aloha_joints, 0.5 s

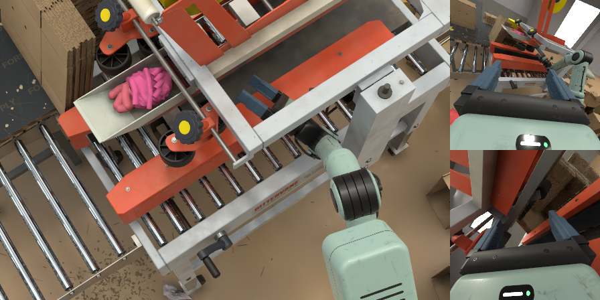R joints 45 7 -18 115 142 80 70, 300 -608 908, 89 -37 25, -12 -73 -67, 94. L joints -20 -26 -15 119 65 62 89, 256 86 1047, 33 -94 -7, -91 -34 22, 94. Torso joints 101. Camera 164 101 2480, 10 -33 -94, -98 -19 -3
[-0.342, -0.452, -0.255, 2.082, 1.132, 1.089, 1.554, 1.00, 0.787, 0.129, -0.314, 2.003, 2.470, 1.402, 1.214, 1.00, 0.101]

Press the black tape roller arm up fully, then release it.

[-0.342, -0.451, -0.255, 2.082, 1.132, 1.088, 1.554, 1.00, 0.802, 0.216, -0.312, 1.878, 2.466, 1.448, 1.271, 1.00, 0.101]
